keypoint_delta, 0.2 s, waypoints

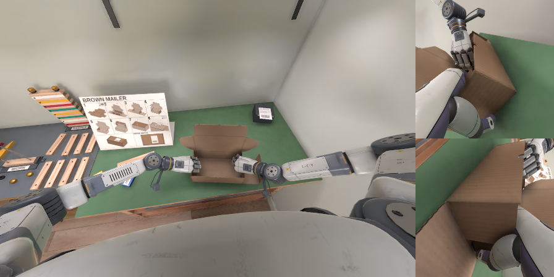R 168 686 331, 1 74 67, -100 -1 3, 0, tips 12 34 125, 21 48 125, 4 51 125, -12 53 121, -25 48 109. L -76 681 289, 32 90 29, -95 30 12, 26, tips 13 -27 123, 21 -68 123, 4 -67 124, -12 -68 121, -28 -72 109. Base. Head -9 54. Camera 705, 0 81 58, 100 0 0

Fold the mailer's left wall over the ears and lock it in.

R502508499495502498504502498t504511497i500494498m500499499r500500500l498501500 L501499501497502501505500499t502498501i500494502m500497501r500504501l500505500 B500500500 E500500
